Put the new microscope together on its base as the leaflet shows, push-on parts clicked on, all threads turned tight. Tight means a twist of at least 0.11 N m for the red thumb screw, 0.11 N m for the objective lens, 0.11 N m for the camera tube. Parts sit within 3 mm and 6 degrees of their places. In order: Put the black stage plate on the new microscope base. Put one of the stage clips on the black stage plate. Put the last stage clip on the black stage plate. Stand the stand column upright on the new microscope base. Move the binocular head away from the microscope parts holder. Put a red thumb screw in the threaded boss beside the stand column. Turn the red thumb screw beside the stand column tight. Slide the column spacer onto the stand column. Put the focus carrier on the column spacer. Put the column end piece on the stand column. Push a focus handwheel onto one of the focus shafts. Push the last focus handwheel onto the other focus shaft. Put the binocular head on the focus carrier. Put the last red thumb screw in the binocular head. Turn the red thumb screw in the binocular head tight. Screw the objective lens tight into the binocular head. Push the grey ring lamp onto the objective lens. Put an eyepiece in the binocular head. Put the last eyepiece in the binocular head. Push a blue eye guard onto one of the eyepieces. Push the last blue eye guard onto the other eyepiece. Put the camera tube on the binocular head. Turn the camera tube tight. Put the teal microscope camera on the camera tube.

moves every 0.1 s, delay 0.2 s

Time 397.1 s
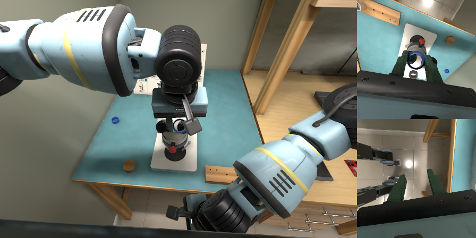C547 R500640281459591511486482597046e581550304 L500585323501599515400501503037e422528311 E503547

hold
L500500500
hold
L500501501
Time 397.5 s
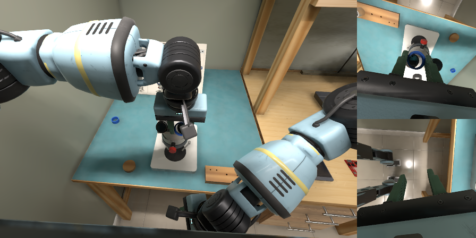C547 R500640281459591511486482597046e581550304 L500588324501599515400500507037e422529312 E503547

L503505505500500501500
L506508508499499502500
L505509509
L502508508
L500505505
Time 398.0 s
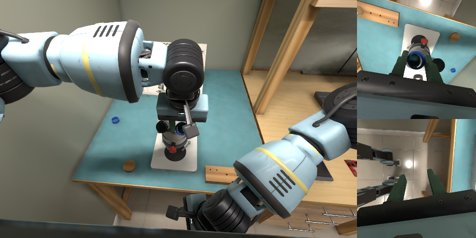C547 R500640281459591511486482597046e581550304 L501590327499599513400498506037e425531312 E503547

hold
hold
hold
L499504503
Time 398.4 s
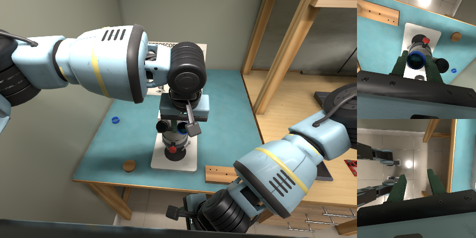C547 R500640281459591511486482597046e581550304 L502592328499599514400498506037e426531313 E503547

L499507504
L498509506
L498511507
L497512508
L497513508
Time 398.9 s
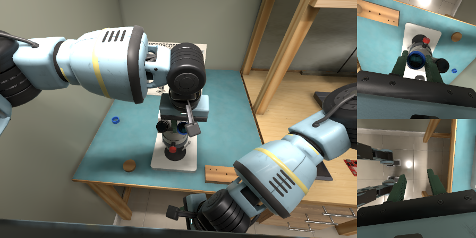C547 R500640281459591511486482597046e581550305 L502592329499599514400499506037e426532314 E503547

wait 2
L497514508
L497515508
L497515509500498502500
hold
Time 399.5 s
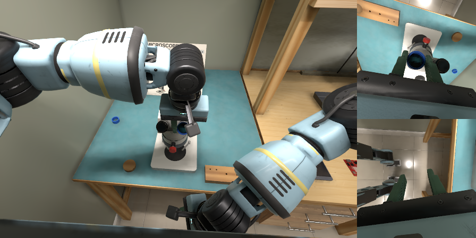C547 R500640281459591511486482597046e581550305 L502593329500599514400499506037e425532314 E503547

L497514509499499501500
L497514509498500500500
L497514508499501499500
L497514509502501499500
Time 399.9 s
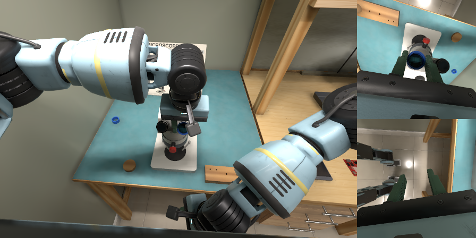C547 R500640281459591511486482597046e581550305 L502593329499599512400499506037e426533314 E503547

L497514509503500500500
L497513509503499501500
L497512508501499502500
L498509506499499502500
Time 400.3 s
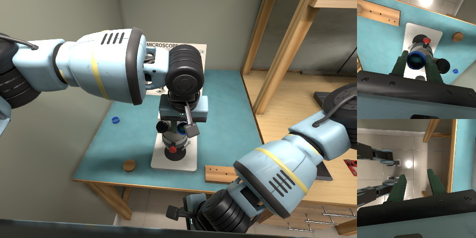C547 R500640281459591511486482597046e581550305 L502593329501599515400500507037e425533314 E503547

L498507504e501499500
L498505502e501497500
L499503501
L499501500
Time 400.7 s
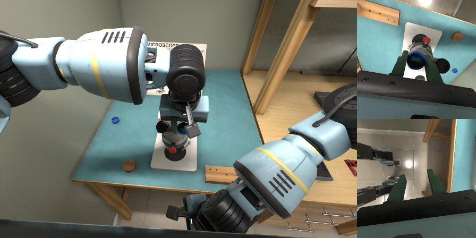C547 R500639281459591511486482597046e581550304 L502592328500599515400499506037e425531313 E503547

hold
hold
hold
L499501499499500500511
hold
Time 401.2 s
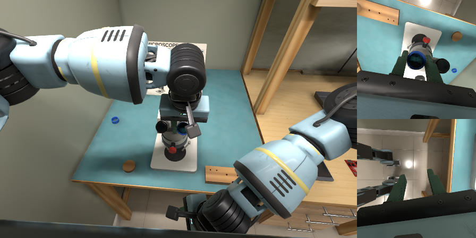C547 R500639281459591511486482597046e581550304 L502592328499599515400498506037e425531312 E503547

L500501500
hold
L501495499
L500484498
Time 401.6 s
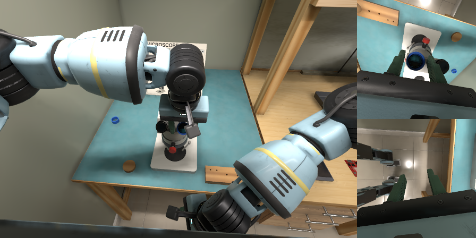C547 R500639281459591511486482597046e581550304 L501592328499599514400498506048e425531312 E503547

L499477499501500500500
L496477502
L490481510501499501500
L482487521
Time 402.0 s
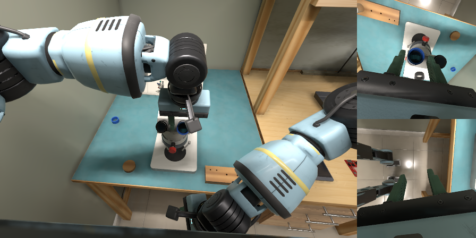C547 R500639281459591511486482597046e581550304 L501585328499599515400498506048e425527312 E503547

L480492524501499501500
L483495519501498502500
L489497512
L495499505
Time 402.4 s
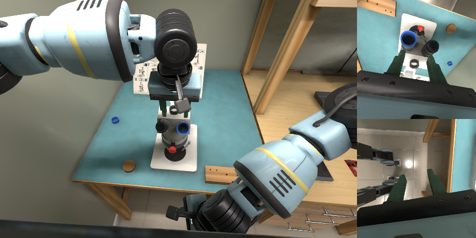C547 R500639281459591511486482597046e581550304 L494580336497599516400497504048e420525310 E503547

hold
hold
hold
B504498500
B513492500
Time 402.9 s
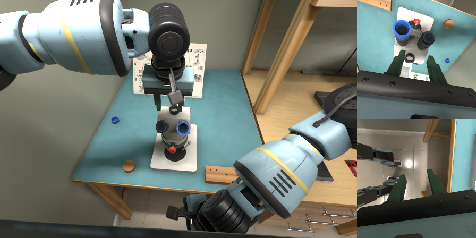C547 R500639281459591511486482597046e581550304 L492579338496599516400496503048e419525310 E503547

B526484499
B538477498
B545472498
B546471499
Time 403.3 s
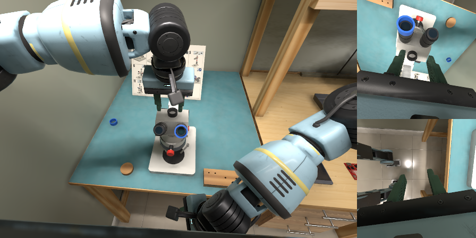C547 R500639281459591511486482597046e582550305 L492579338497599517400496503048e420525311 E503547

B543473499
B535479499
B524486499
B510494500
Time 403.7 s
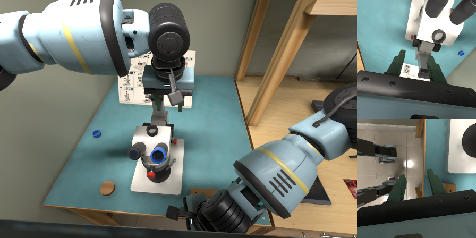C548 R500639280459591511486482597046e582550305 L492579338496599516400496503048e420525311 E503547

hold
hold
hold
hold
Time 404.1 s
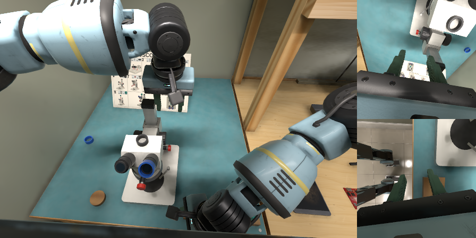C547 R500639281459591511486482597046e581550304 L492579338496599516400496503048e419525310 E503547

L501501502500500500500
hold
hold
L500500500
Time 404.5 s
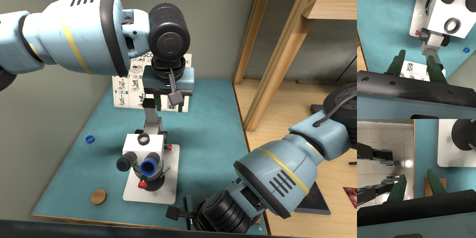C547 R500639280459591511486482597046e581550303 L492579338496599516400496503048e419525310 E503547

hold
L500499500500500500506
L495489500500496501500
L488478501500492502500
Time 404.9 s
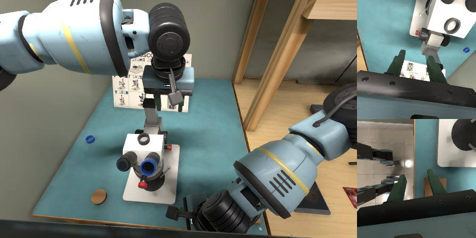C547 R500639281459591511486482597046e581550304 L492579338496599516400496503048e419525310 E503547

L480473504500487503500
L473473507500483504500
L470481509500483504500
L470492512501485504500
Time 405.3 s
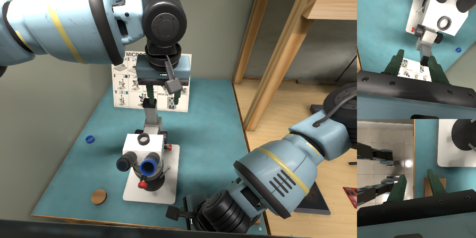C547 R500639281459591511486482597046e581550304 L486570339491598516401492488054e416520308 E503547

L466506515501485504500e486499496
L461517519502484504500e483504496
L459527521502484504500
L460533521502485504500
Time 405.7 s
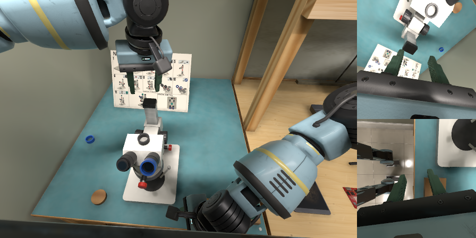C547 R500639280459591511486482597046e581550304 L471568345481597514407487465054e410519306 E503547

L462538520502486504500
L463538519503487504500
L463539517503487504500
L463540516503487504500e490516498
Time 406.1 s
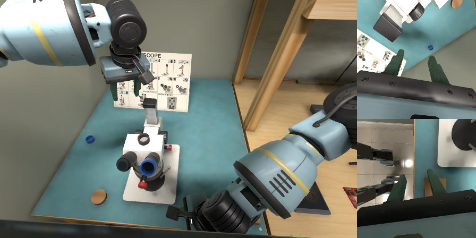C547 R500639281459591511486482597046e581550304 L454583354472595511418483445054e403527306 E503547

L465540514504488504500
L465541513504487504500
L465543510504487504500
L465543509504487504500
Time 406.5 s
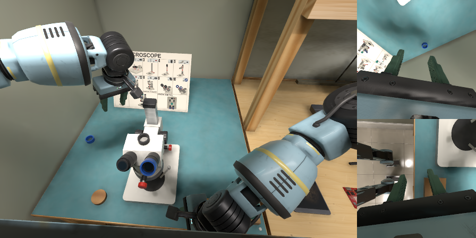C547 R500639281459591511486482597046e581550304 L438601360464593510432482429054e400536306 E503547

L465543507505487504500
L466544506505487504500e499520499
L467544505505487505500
L467543505506486505500
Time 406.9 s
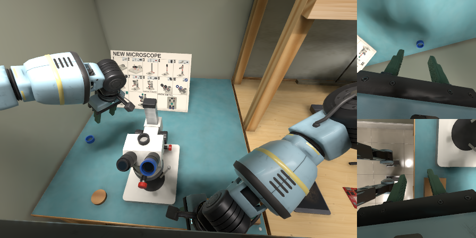C547 R500639281459591511486482597046e581550304 L422620364457590508449483416054e398546305 E503547

L468541504507485506500
L470537504508484506500
L475531503508485506500
L480524503508486505500
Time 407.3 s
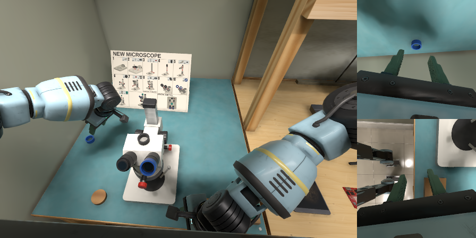C547 R500640281459591511486482597046e581550304 L408638366448585505470488405054e401557305 E503547

L484517502508488505500
L488512501507489505500
L493507501504493503500
hold
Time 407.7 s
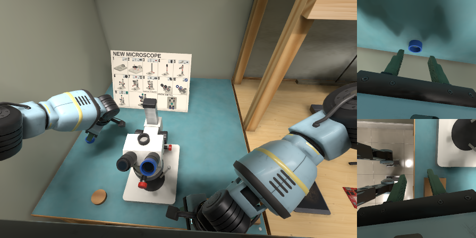C547 R500640281459591511486482597046e581550304 L400648367440580504491498400054e405564305 E503547

hold
hold
L496505502
L491511503
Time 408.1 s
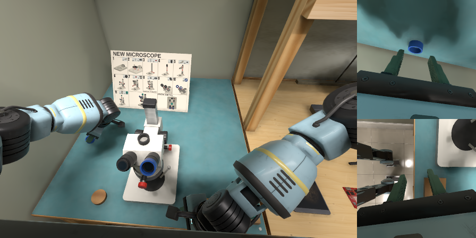C547 R500640281459591511486482597046e581550304 L399649367439579503495500400054e406565305 E503547

L489514503
L490514502500501500500
L491513501
L491511500
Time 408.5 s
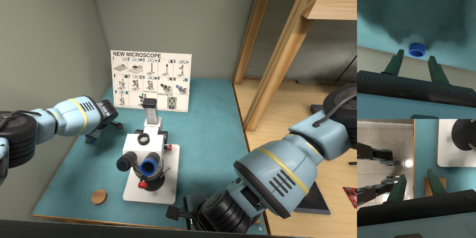C547 R500640281459591511486482597046e581550304 L394655368439579503494500400054e408569305 E503547

L495506500
hold
L500500500
hold
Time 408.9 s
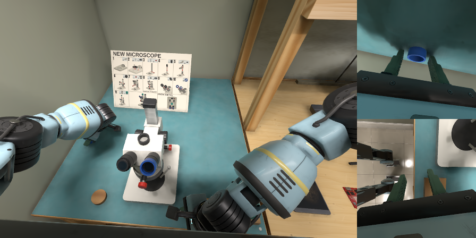C547 R500640281459591511486482597046e581550304 L392658368439579504494500400054e409571304 E503547

L500500500500500500474
hold
L500500500
hold
L500499500
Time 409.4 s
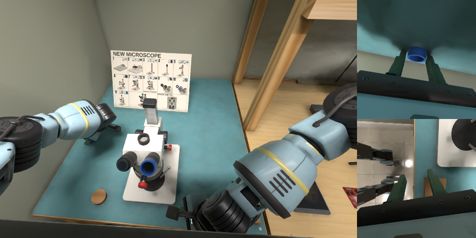C547 R500640281459591511486482597046e581550304 L392658368439579504494500400037e409571304 E503547

L500490501e496490503
L500479503
L500468509501498500500
L500461516502497500500
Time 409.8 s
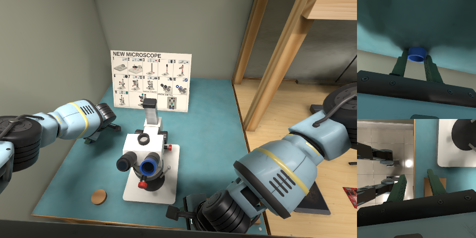C547 R500640281459591511486482597046e581550304 L392655369439579504494500400036e407567305 E503547

L501455519503497500500
L501453519503497500500
L501450519503497500500
L501451516503497499500e501474505
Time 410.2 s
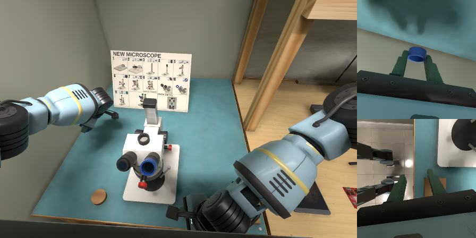C547 R500640281459591511486482597046e581550304 L392634376439579504498504400036e406558307 E503547

L501454514503498499500e501475504
L501459511503498500500e501479503
L501465509502498500500
L501470507502499499500
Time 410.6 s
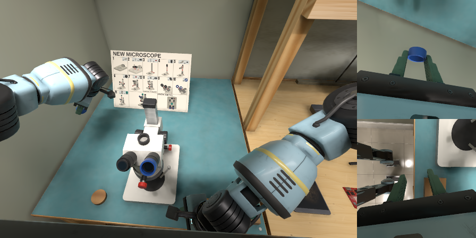C547 R500640281459591511486482597046e581550304 L393616382439579505502508400036e407548309 E503547

L501474505502499499500
L501479503
L500489502500499500500
hold
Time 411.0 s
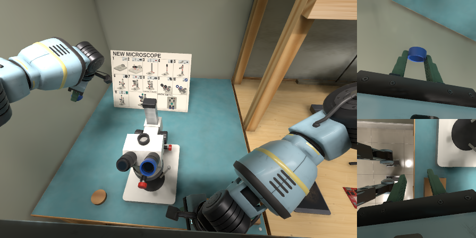C547 R500639281459591511486482597046e581550304 L393604385440580506504511401036e407542309 E503547

hold
hold
hold
B496496500
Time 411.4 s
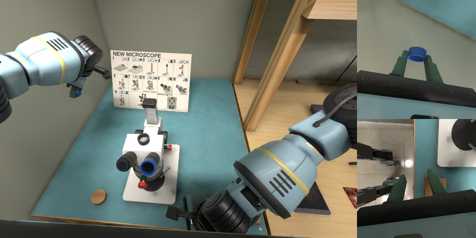C547 R500639281459591511486482597046e581550304 L393602385440580506505511401036e407542309 E503547

B489490500
B481482500
B475476500
B470471500
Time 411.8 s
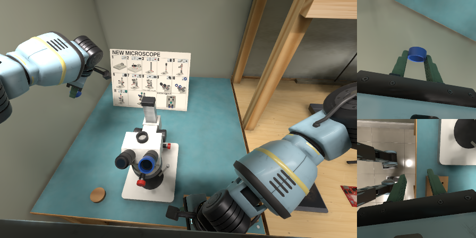C548 R500640280460591511486483598046e582550303 L394602385440580506505510401036e408542308 E503547

B467469500
B466467500
B467468499
B470471499
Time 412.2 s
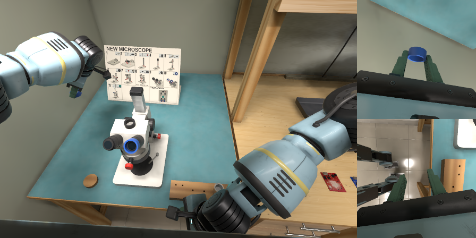C547 R500639281459591511486482597046e581550304 L393602385440580506505511401036e408542309 E503547

B474475500
B480480500
B486487500
B494494500
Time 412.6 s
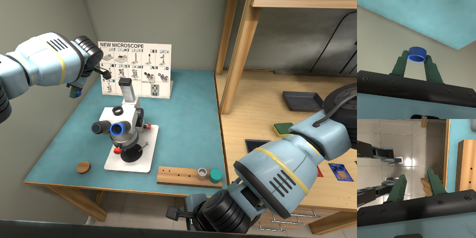C547 R500639281459591511486482597046e581550304 L393602386440580506505511401036e407542309 E503547

hold
hold
hold
hold
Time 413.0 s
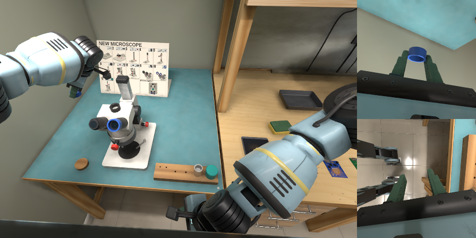C547 R500639280459591511486482597046e581550303 L393602385440580506505511401036e407542309 E503547

hold
hold
hold
hold
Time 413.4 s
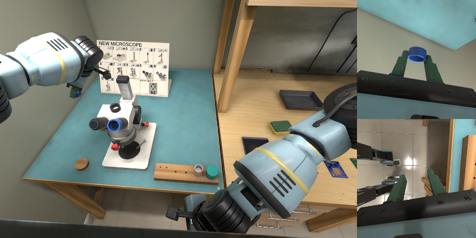C547 R500639281459591511486482597046e581550304 L393602385440580506505511401036e407542309 E503547

hold
L502496497504496497500
L504493495508492494500
L504492492509490492500
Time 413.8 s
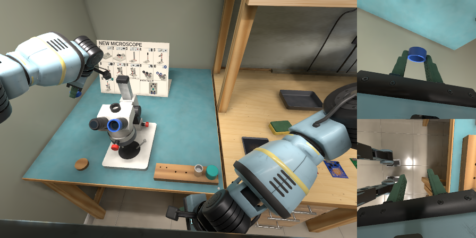C547 R500639281459591511486482597046e581550304 L394601385441580506507513401036e406542308 E503547

L506492490509489491500
L509491487509489491500
L510490483509489490500
L512489480510489489500
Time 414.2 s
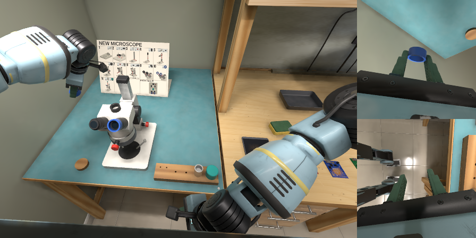C547 R500639281459591511486482597046e581550304 L397598381450586510525525406036e396538304 E503547

L513489477510488489500
L515489474508488488500
L517489473507489488500e476494481
L518488472507488488500
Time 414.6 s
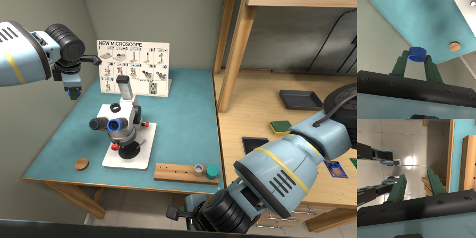C547 R500639281459591511486482597046e581550304 L403592369464592516548533418036e384536296 E503547

L519488470506487488500
L520487470504486489500
L520488471503485489500
L521488471503485490500
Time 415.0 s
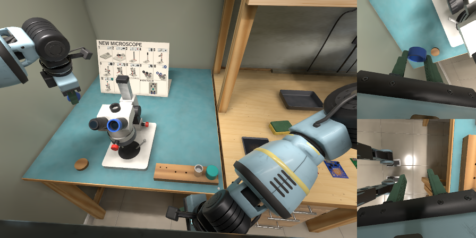C547 R500639280459591511486482597046e581550304 L411587358475595518565530431036e375535288 E503547

L522489470502484491500
L523489470501484491500
L522490472500484491500e496495494
L521493473500483492500e497495495
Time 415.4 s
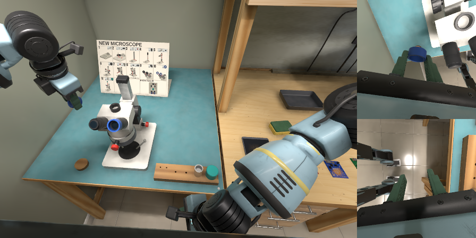C547 R500639280459591511486482597046e581550304 L420582345485597518584523450036e371534284 E503547

L521496474501483492500e496498495
L519501475500484492500
L517504477500485491500
L515508479501485491500
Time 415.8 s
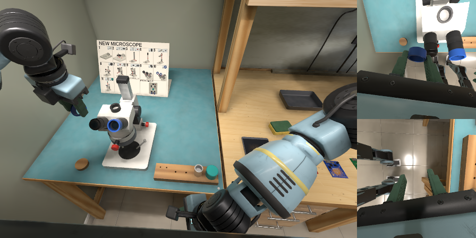C547 R500640280459591511486482597046e581550304 L429580333492598516595512473036e370533282 E503547

L514512481501486491500
L510514492500490493500
L505514503500495496500
L502510505500498499500
